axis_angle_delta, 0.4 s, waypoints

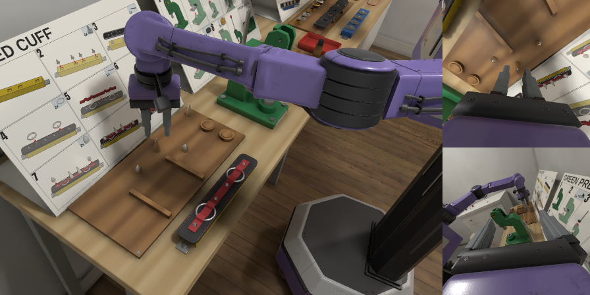R 564 -84 275, 2 100 -7, 98 -3 -22, 94. L 605 409 78, -2 0 -100, 86 52 -1, 30. Camera 303 857 574, 23 -67 -71, -91 -41 10

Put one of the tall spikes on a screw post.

right position: -0.1 0.0 0.0; rotation: 0.02 -0.47 0.88 0.1
left position: 0.4 0.0 -1.2; rotation: -0.48 -0.80 0.36 1.2
